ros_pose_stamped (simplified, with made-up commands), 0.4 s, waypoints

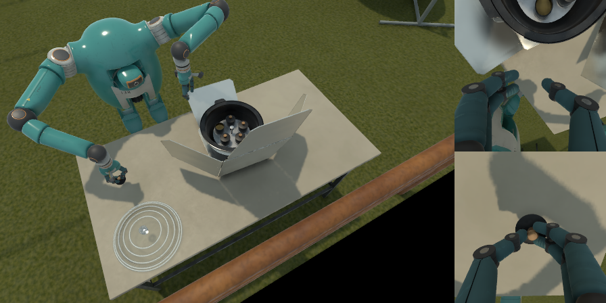R 497 -246 77, 1 1 -100, -3 -100 -1, 7, tips 0 -12 145, 12 12 146, -12 11 147. L 379 216 323, 0 1 -100, 82 -57 -1, 33, tips 0 26 145, 12 -24 146, -12 -25 147. Base. Camera 1215 -30 1185, -46 25 -85, 48 88 0
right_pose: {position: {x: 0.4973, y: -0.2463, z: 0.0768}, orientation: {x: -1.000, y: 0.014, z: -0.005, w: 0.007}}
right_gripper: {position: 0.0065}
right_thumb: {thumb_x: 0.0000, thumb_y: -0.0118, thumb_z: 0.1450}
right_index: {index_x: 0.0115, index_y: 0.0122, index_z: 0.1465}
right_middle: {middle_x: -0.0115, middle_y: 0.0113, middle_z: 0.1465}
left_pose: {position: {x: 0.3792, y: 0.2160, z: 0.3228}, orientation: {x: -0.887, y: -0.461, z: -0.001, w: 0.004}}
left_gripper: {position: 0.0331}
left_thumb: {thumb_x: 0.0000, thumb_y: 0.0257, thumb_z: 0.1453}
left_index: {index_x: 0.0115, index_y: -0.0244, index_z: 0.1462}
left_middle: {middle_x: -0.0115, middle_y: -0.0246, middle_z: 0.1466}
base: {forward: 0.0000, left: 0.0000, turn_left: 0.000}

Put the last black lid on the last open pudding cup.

right_pose: {position: {x: 0.4343, y: -0.2002, z: 0.1548}, orientation: {x: -0.999, y: -0.037, z: -0.001, w: 0.006}}
right_gripper: {position: 0.0000}
right_thumb: {thumb_x: 0.0000, thumb_y: -0.0003, thumb_z: 0.1405}
right_index: {index_x: 0.0115, index_y: 0.0017, index_z: 0.1425}
right_middle: {middle_x: -0.0115, middle_y: 0.0018, middle_z: 0.1430}
left_pose: {position: {x: 0.3791, y: 0.2161, z: 0.3227}, orientation: {x: -0.887, y: -0.461, z: -0.002, w: 0.004}}
left_gripper: {position: 0.0334}
left_thumb: {thumb_x: 0.0000, thumb_y: 0.0265, thumb_z: 0.1452}
left_index: {index_x: 0.0115, index_y: -0.0243, index_z: 0.1463}
left_middle: {middle_x: -0.0115, middle_y: -0.0239, middle_z: 0.1467}
base: {forward: -0.0001, left: -0.0001, turn_left: 0.000}
